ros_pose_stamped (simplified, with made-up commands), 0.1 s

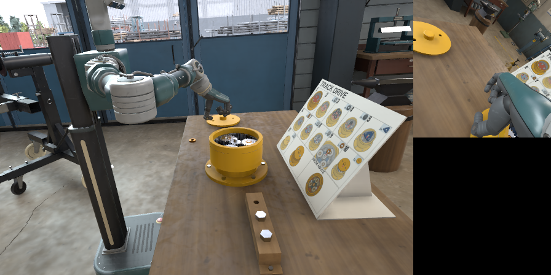R 453 -151 127, 0 -1 -100, 95 31 0, 29, tips 16 16 107, 16 78 108, 6 44 74, -10 40 66, -22 39 60. Base. Camera 305 -1056 453, 10 91 -40, 99 -13 -6
pose: {position: {x: 0.4533, y: -0.1510, z: 0.1265}, orientation: {x: 0.586, y: 0.810, z: -0.003, w: 0.004}}
gripper: {position: 0.0294}
thumb: {thumb_x: 0.0162, thumb_y: 0.0164, thumb_z: 0.1071}
index: {index_x: 0.0160, index_y: 0.0777, index_z: 0.1076}
middle: {middle_x: 0.0061, middle_y: 0.0438, middle_z: 0.0742}
ring: {ring_x: -0.0099, ring_y: 0.0399, ring_z: 0.0660}
little: {little_x: -0.0215, little_y: 0.0392, little_z: 0.0597}
base: {forward: 0.0000, left: 0.0000, turn_left: 0.000}

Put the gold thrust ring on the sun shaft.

pose: {position: {x: 0.4400, y: -0.1329, z: 0.1141}, orientation: {x: 0.517, y: 0.856, z: -0.003, w: -0.001}}
gripper: {position: 0.0295}
thumb: {thumb_x: 0.0161, thumb_y: 0.0163, thumb_z: 0.1071}
index: {index_x: 0.0154, index_y: 0.0779, index_z: 0.1075}
middle: {middle_x: 0.0061, middle_y: 0.0438, middle_z: 0.0743}
ring: {ring_x: -0.0095, ring_y: 0.0404, ring_z: 0.0656}
little: {little_x: -0.0214, little_y: 0.0392, little_z: 0.0597}
